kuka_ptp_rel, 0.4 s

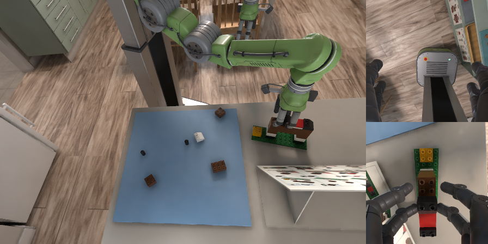R joints 11 25 29 54 127 138 19, 602 -296 988, -1 0 -100, -14 99 0, 40, tips 19 -28 147, 18 28 147, -18 21 146, -18 -21 146. L joints -15 -47 81 76 125 141 -129, 370 118 987, 0 0 -100, 0 -100 0, 126, tips 18 74 147, 18 -74 147, -18 -74 147, -18 74 147. Torso joints 819. Base. Camera 526 -744 1565, -33 46 -83, 90 42 -13

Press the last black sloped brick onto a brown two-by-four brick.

R: PTP_REL {A1 0.05, A2 0.40, A3 -1.72, A4 0.11, A5 1.58, A6 -2.21, A7 1.52}
R: GRIP(39.5)
L: PTP_REL {A1 -0.02, A2 0.11, A3 0.00, A4 -0.12, A5 -0.02, A6 0.02, A7 0.01}
